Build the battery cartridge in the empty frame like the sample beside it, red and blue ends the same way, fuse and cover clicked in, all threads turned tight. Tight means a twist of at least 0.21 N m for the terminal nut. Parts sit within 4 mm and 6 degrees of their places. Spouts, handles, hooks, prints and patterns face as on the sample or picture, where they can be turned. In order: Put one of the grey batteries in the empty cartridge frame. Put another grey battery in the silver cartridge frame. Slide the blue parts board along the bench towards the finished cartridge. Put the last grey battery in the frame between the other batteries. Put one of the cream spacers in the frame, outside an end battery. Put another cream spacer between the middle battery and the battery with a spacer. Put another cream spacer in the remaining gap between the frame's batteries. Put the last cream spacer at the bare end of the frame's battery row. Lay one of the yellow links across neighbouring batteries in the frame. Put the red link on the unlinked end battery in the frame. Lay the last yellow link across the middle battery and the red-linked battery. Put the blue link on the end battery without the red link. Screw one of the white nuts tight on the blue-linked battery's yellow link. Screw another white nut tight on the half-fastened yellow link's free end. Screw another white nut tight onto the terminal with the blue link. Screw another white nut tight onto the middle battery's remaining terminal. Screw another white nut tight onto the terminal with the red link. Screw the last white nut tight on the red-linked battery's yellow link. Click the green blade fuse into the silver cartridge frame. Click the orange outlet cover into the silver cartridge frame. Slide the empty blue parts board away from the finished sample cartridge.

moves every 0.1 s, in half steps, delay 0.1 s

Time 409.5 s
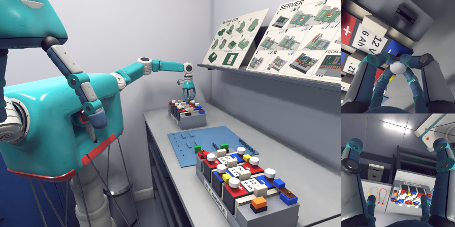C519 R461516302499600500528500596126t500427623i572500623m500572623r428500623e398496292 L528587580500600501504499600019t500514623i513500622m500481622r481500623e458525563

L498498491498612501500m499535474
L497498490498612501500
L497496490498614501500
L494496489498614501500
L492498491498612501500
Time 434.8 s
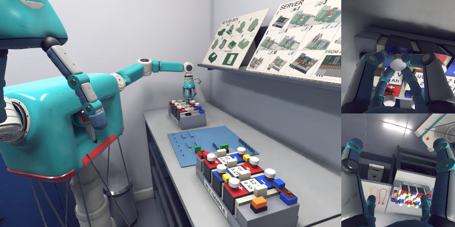C519 R461516301499600500528500596126t500427623i572500623m500572623r428500623e398496292 L529586579501600501593500465019t500516622i516500623m500484622r484500621e458526564

L497496500500494500500
hold
hold
hold
hold
L497496500500492500500
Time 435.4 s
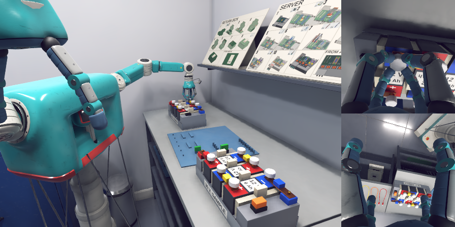C519 R461516301499600500528500596126t500427623i572500623m500572623r428500623e398496292 L529586579501600501593500463019t500516622i516500622m500484622r484500621e458527564

L497496500500482500500
L497496500500478500500
L497496500500478500500
L497496500500478500500
L497496500500476500500
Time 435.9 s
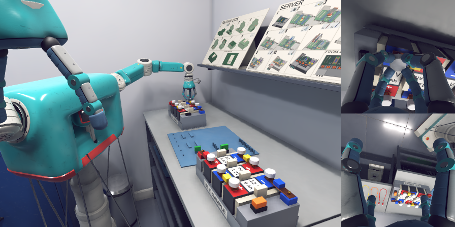C519 R461516302499600500528500596126t500427623i572500623m500572623r428500623e398496292 L529586579500600501597500476019t500516622i516500622m500484622r484500621e458527564

L497496500500502500500
hold
Li465501473m501532476r532501477
hold
hold
L497496500500512500500i465501473m501532476r531501477
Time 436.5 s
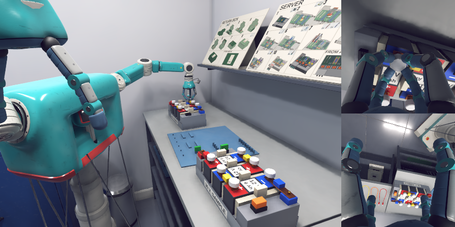C519 R461516302499600500528500596126t500427623i572500623m500572623r428500623e398496292 L529586579500600501598500478019t500516622i516500622m500484622r484500621e458527564

L497496500500526500500i465501473m501532476r531501477
L497496500500532500500i465501473m501532476r531501477
L497496500500532500500i465501473m501532476r532501477
L497496500500500500500i465501473m501532476r532501477
Li465501473m501532476r532501477
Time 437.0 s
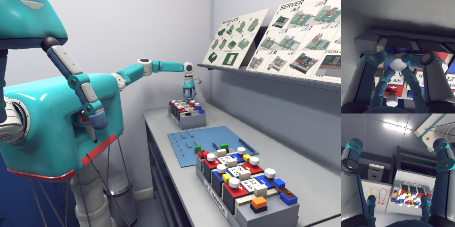C519 R461516301499600500528500596126t500427623i572500623m500572623r428500623e398496292 L529586579500600501591500459019t500516622i516500622m500484622r484500621e458527564

Li465501472m501532476r531502477
Li465501472m502532476r531502477
Li465502472m502532476r531502477
Lt500477484i466502474m502531477r530502478
Lt500488494i482501490m501517491r516501492
Lt500501500i499500500m500500501r501500500
Lt500502500i501500500m500499500r499500500
Lt500502500i502500500m500497500r497500500
Lt500503499i503500499m500497499r497500499
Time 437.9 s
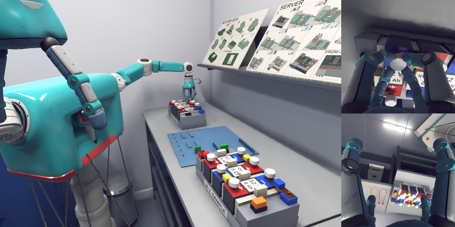C519 R461516301499600500528500596126t500427623i572500623m500572623r428500623e398496292 L529586579500600501593500464023t500519623i519500623m500482623r482500622e458527564

Lm500496500r497500500
Lt500502500i502500500m500498500r498500500
Lt500502500i503500500m500498500
Lt500502501m500498501r497500501
L500496500t500502501i503500500m500497501
L500490500r497500501
L500482500r498500501
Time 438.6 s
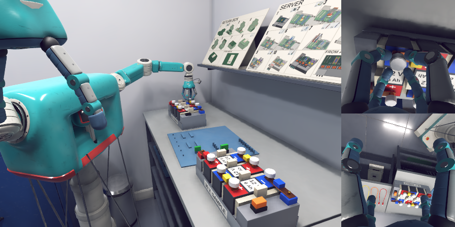C519 R461516301499600500528500596126t500427623i572500623m500572623r428500623e398496292 L528586579500600501593500464032t500523623i523500623m500478623r478500622e458526564

L498474501t500501500
L498470501
L498474501
L500486500
hold
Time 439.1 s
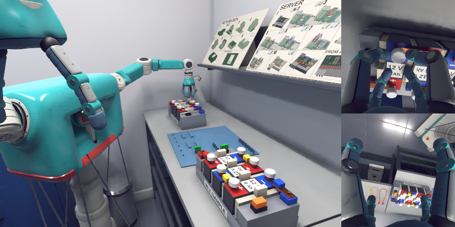C519 R461516301499600500528500596126t500427623i572500623m500572623r428500623e398496292 L529581579501600501593500464034t500524623i524500623m500476623r476500623e458525564

hold
L497498497t500501500i501500500m500498500r499500500
L497498484500498500500
L498498466500496500500
L498498440500492500500r499500500
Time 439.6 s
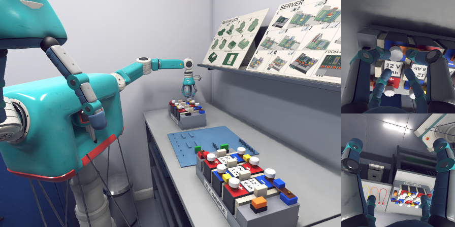C519 R461516301499600500528500596126t500427623i572500623m500572623r428500623e398496292 L528580577500600501594500465037t500525623i525500623m500475623r476500623e457524564

L497496417500490500500
L497496402499488498500
L498498393499488498500
L497500389500486500500
L497502389498486501500
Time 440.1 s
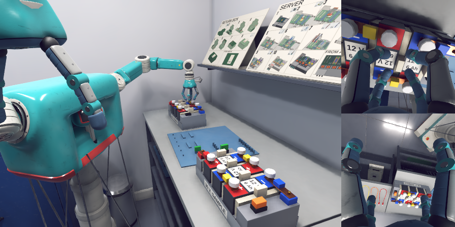C519 R461516301499600500528500596126t500427623i572500623m500572623r428500623e398496292 L528581553501600501597500475037t500525623i525500623m500475623r475500623e456522564

L497504389497486500500
L497508392499486498500
L497514392500486500500
L497518392498486501500
L497522392498486501500
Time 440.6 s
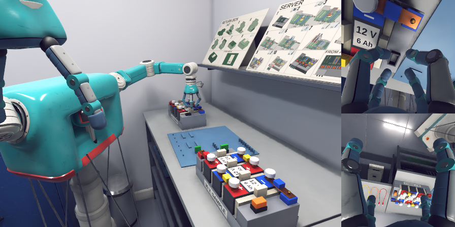C519 R461516301499600500528500596126t500427623i572500623m500572623r428500623e398496292 L526584523500600501599500487037t500525623i525500623m500475623r475500623e464529561

L495524393500488500500
L495524393499488498500
L495524393499486498500
L495524393500486500500
L495524393498486501500
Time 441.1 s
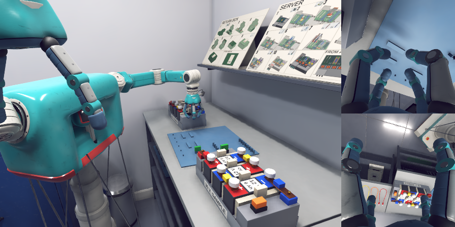C519 R461516301499600500528500596126t500427623i572500623m500572623r428500623e398496292 L525591495500600501600500499037t500525623i525500623m500475623r475500623e478541552

L497522394498486501500
L497522394500486500500
L495522393500488500500
L495522393500488500500
L495522399499488498500
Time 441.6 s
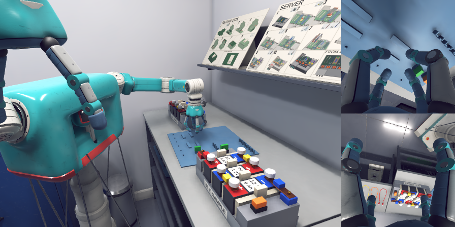C519 R461516301499600500528500596126t500427623i572500623m500572623r428500623e398496292 L524598466499600501599500511037t500525623i525500623m500475623r475500623e493552532

L496520410499488498500
L497520436
L497520461500496500500
L499512483
L499502496
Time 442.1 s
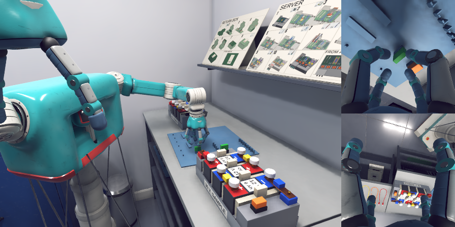C519 R461516301499600500528500596126t500427623i572500623m500572623r428500623e398496292 L524604448500600501598500519037t500525623i525500623m500475623r475500623e499558515

L497498500
hold
hold
L498504501
L498512501
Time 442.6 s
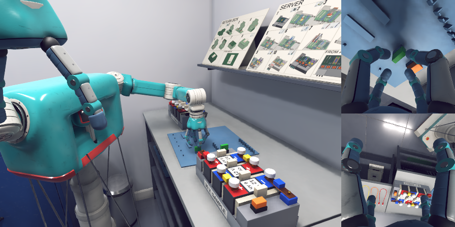C519 R461516301499600500528500596126t500427623i572500623m500572623r428500623e398496292 L524604448500600501598500519037t500525623i525500623m500475623r475500623e499558515

L500520500
L500522500
L498518501
L498512501
L498506501
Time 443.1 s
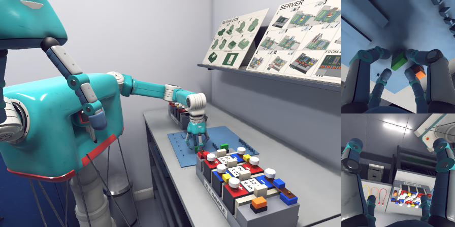C519 R461516301499600500528500596126t500427623i572500623m500572623r428500623e398496292 L524609448500600500598500519037t500525623i525500623m500475623r475500623e498560515

hold
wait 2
Lt500495500i496500500m500505500r505500500
hold
Lt500495500r505500500
Lt500495500i496500500m500505500r505500500
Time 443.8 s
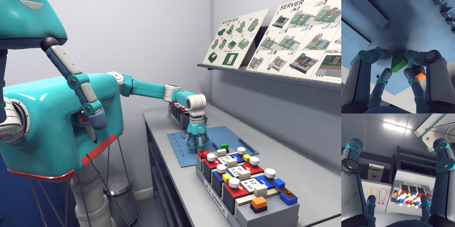C519 R461516301499600500528500596126t500427623i572500623m500572623r428500623e398496292 L524610448500600501598500519031t500522623i523500623m500477623r478500623e498561515

Lt500495500i496500500m500505500r505500500
Lt500501500i496500500m500505500r505500500
Lt500501500i496500501m500500499r505500500
Lt500501499i496500500m500499499r505500500
Li495500500r505500500
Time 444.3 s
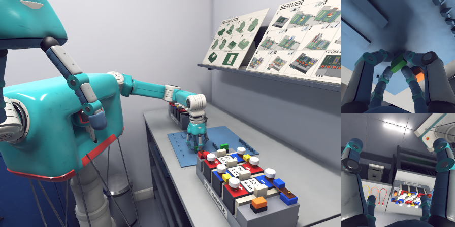C519 R461516301499600500528500596126t500427623i572500623m500572623r428500623e398496292 L524610448500600501598500519027t500521624i518500623m500481624r484500623e498561515

Li494500500r506500500
Li495500500r506500500
Li495500500r506500500
Li494500499r506500499
Lt500499500i497500499m500501500r503500498
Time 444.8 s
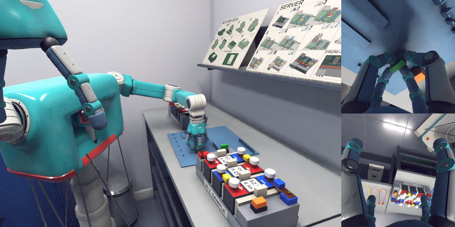C519 R461516301499600500528500596126t500427623i572500623m500572623r428500623e398496292 L524610448500600501598500519028t500521623i512500624m500479623r490500624e498561515

Lt500487494i481500488m500518491r520500487
Lt500476486i468500473m500532479r533500471
Lt500478487r532500473
Li470500476m500529482
L498488501
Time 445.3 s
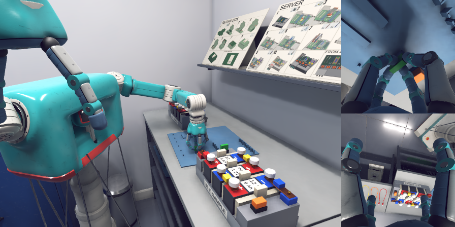C519 R461516301499600500528500596126t500427623i572500623m500572623r428500623e398496292 L524610448500600500598500519023t500518622i509500623m500482622r492500623e498561515

L499472506
L497460525
L496454555
L493454580
L494460598498498501500
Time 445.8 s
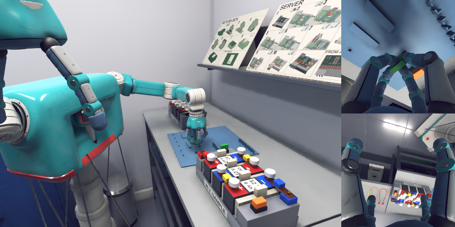C519 R461516301499600500528500596126t500427623i572500623m500572623r428500623e398496292 L524603453500600501598500519023t500518622i509500623m500482622r492500623e497557520

L492464604
L492464607500498500500
L492464607
L493464606500498500500
L493464606500498500500
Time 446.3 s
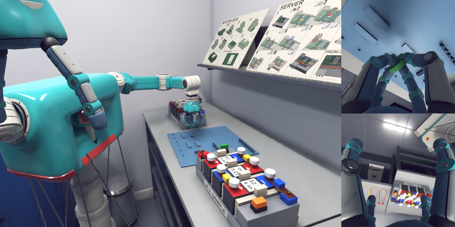C519 R461516301499600500528500596126t500427623i572500623m500572623r428500623e398496292 L522594481500600500598500520023t500518622i509500623m500482622r492500623e486548543

L493464606500498500500
L493462606500498500500
L493460606
L492460604501498502500
L493462606
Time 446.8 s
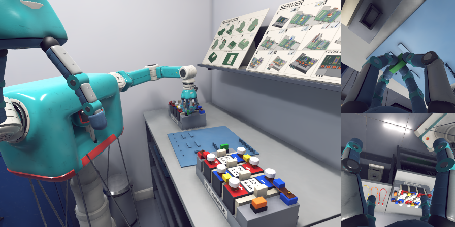C519 R461516301499600500528500596126t500427623i572500623m500572623r428500623e398496292 L521584509500600500598500522023t500518622i509500623m500482622r492500623e469533559

L493470609500498500500
L492482610502498499500
L492490610502498499500
L493496612500498500500
L493498612
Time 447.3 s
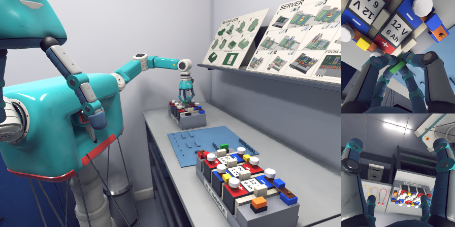C519 R461516301499600500528500596126t500427623i572500623m500572623r428500623e398496292 L520578538500600500597500524023t500518622i509500623m500482622r492500623e453517564

L491500613501498502500
L491498613
L490498611502498499500
L492500610
L492500610500498500500
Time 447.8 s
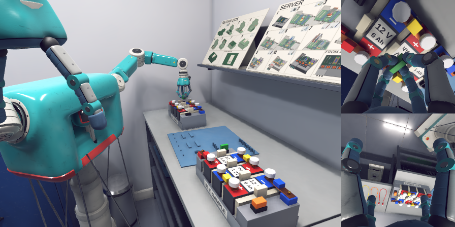C519 R461516301499600500528500596126t500427623i572500623m500572623r428500623e398496292 L518578568500600500597500525023t500518622i509500623m500482622r492500623e448511563

L492508604
L492520592501498502500
L493532565
L497538531
L499530508
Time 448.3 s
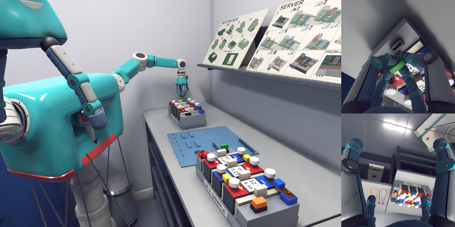C519 R461516302499600500528500596126t500427623i572500623m500572623r428500623e398496292 L517582593500600500596500527023t500518622i509500623m500482622r492500623e451519565

L500514500
hold
hold
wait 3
L499496498
hold
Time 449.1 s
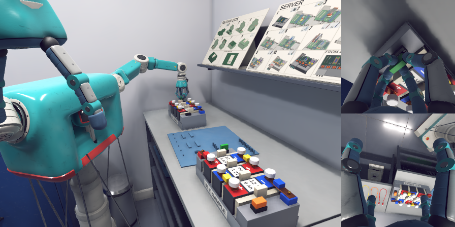C519 R461516301499600500528500596126t500427623i572500623m500572623r428500623e398496292 L517587594500600500596500527023t500518622i509500623m500482622r492500623e452521565

L500496500
hold
hold
L500498500499500498500
L500500500496500498500
L503500500493500498500
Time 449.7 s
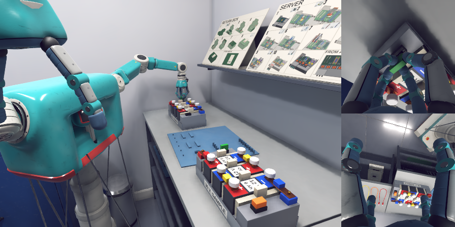C519 R461516301499600500528500596126t500427623i572500623m500572623r428500623e398496292 L517586593500600500596500527023t500518622i509500623m500482622r492500623e452521565

L503502500
L501502502
L498506501
L497508500
L499510498
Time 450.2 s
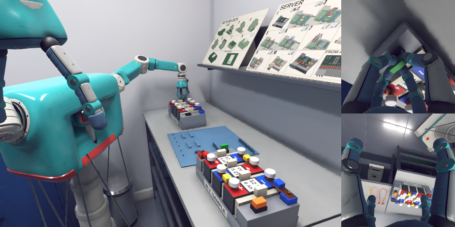C519 R461516301499600500528500596126t500427623i572500623m500572623r428500623e398496292 L518588593501600497596500527023t500518622i509500623m500482622r492500623e453522565

L499510498t500478486i469500475m500530479r532500472
L500514500t500475484i466500470m500534475r535500467
L498516501t500473481i464500466m500536471r537500462
L499520498t500472480i463500463m500538469r538500460
L500524500i463500464
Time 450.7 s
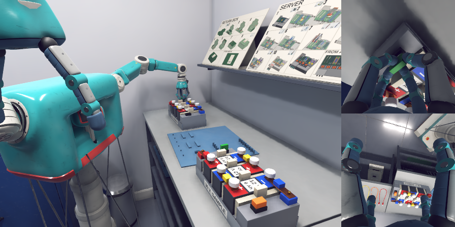C519 R461516301499600500528500596126t500427623i572500623m500572623r428500623e398496292 L518589593501600497596499527022t500518622i509500622m500482621r493500622e453523565

L500524500
L500528500
L498532501i463500463
L498536501
L500538500
